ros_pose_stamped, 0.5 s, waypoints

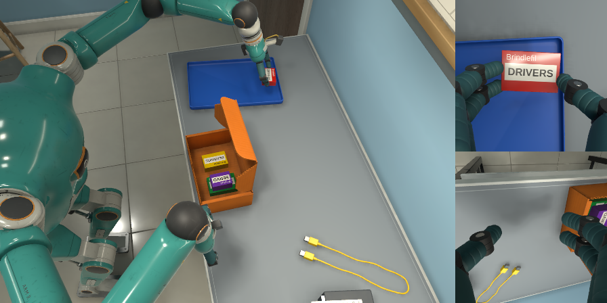R 505 -246 133, 14 26 -96, -23 95 22, 66, tips 0 -42 145, 12 41 147, -12 40 147. L 691 315 87, 33 -2 -94, -4 -100 1, 57, tips 0 36 145, 12 -38 146, -12 -38 146. Base. Camera 524 -587 991, 3 56 -83, 100 -4 1
right_pose: {position: {x: 0.5048, y: -0.2462, z: 0.1327}, orientation: {x: -0.108, y: 0.983, z: 0.122, w: 0.084}}
right_gripper: {position: 0.0655}
right_thumb: {thumb_x: 0.0000, thumb_y: -0.0419, thumb_z: 0.1454}
right_index: {index_x: 0.0115, index_y: 0.0411, index_z: 0.1469}
right_middle: {middle_x: -0.0115, middle_y: 0.0403, middle_z: 0.1466}
left_pose: {position: {x: 0.6905, y: 0.3151, z: 0.0874}, orientation: {x: 0.985, y: -0.018, z: 0.169, w: 0.009}}
left_gripper: {position: 0.0566}
left_thumb: {thumb_x: 0.0000, thumb_y: 0.0362, thumb_z: 0.1448}
left_index: {index_x: 0.0115, index_y: -0.0376, index_z: 0.1463}
left_middle: {middle_x: -0.0115, middle_y: -0.0376, middle_z: 0.1463}
base: {forward: 0.0000, left: 0.0000, turn_left: 0.000}

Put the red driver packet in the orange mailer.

right_pose: {position: {x: 0.5047, y: -0.2461, z: 0.1327}, orientation: {x: -0.108, y: 0.983, z: 0.122, w: 0.084}}
right_gripper: {position: 0.0660}
right_thumb: {thumb_x: 0.0000, thumb_y: -0.0424, thumb_z: 0.1462}
right_index: {index_x: 0.0115, index_y: 0.0410, index_z: 0.1470}
left_pose: {position: {x: 0.5902, y: 0.2581, z: 0.1039}, orientation: {x: 0.990, y: 0.020, z: 0.139, w: 0.006}}
left_gripper: {position: 0.0421}
left_thumb: {thumb_x: 0.0000, thumb_y: 0.0077, thumb_z: 0.1368}
left_index: {index_x: 0.0115, index_y: -0.0135, index_z: 0.1412}
left_middle: {middle_x: -0.0115, middle_y: -0.0131, middle_z: 0.1413}
base: {forward: 0.0000, left: 0.0001, turn_left: 0.000}
